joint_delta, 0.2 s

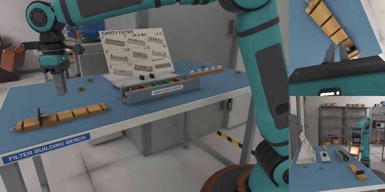R joints -78 16 84 0 80 -6, 217 742 97, 0 -1 -100, -99 10 0, 15. Camera -412 554 295, 93 -13 -36, -15 -99 -4

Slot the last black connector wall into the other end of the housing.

R477545438500514825500
